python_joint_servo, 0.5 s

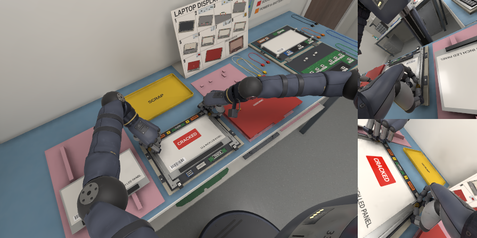R joints 55 52 -72 109 46 -52 34, 543 -162 0, 5 3 -100, 88 47 6, 7, tips 17 31 107, 18 63 108, 6 44 74, -9 40 66, -21 39 60. L joints 73 12 -79 41 106 -107 -125, 552 117 1, -5 -2 -100, 91 41 -6, 6, tips 18 -32 106, 18 -63 108, 6 -44 74, -10 -41 66, -21 -39 60. Torso joints 643. Base. Camera 216 185 634, 50 -30 -82, -57 -82 -5
right.servo_j([0.961, 0.900, -1.248, 1.907, 0.797, -0.914, 0.598])
right.gripper.move(0.007)
right.move_thumb(0.017, 0.031, 0.107)
right.move_index(0.018, 0.063, 0.108)
right.move_middle(0.006, 0.044, 0.074)
right.move_ring(-0.009, 0.040, 0.066)
right.move_little(-0.021, 0.039, 0.060)
left.servo_j([1.277, 0.216, -1.387, 0.711, 1.856, -1.862, -2.186])
left.gripper.move(0.006)
left.move_thumb(0.018, -0.032, 0.106)
left.move_index(0.018, -0.063, 0.108)
left.move_middle(0.006, -0.044, 0.074)
left.move_ring(-0.010, -0.041, 0.066)
left.move_little(-0.021, -0.039, 0.060)
torso.move(0.643)
base.move(0.000, 0.000, 0.000)

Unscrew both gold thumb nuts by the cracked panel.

right.servo_j([0.967, 0.900, -1.250, 1.899, 0.813, -0.905, 0.575])
right.gripper.move(0.001)
right.move_thumb(0.018, 0.036, 0.106)
right.move_index(0.019, 0.058, 0.108)
right.move_middle(0.006, 0.043, 0.074)
left.servo_j([1.273, 0.217, -1.381, 0.706, 1.860, -1.859, -2.182])
left.gripper.move(0.000)
left.move_thumb(0.018, -0.037, 0.106)
left.move_index(0.018, -0.058, 0.108)
left.move_middle(0.006, -0.043, 0.074)
left.move_little(-0.021, -0.039, 0.059)
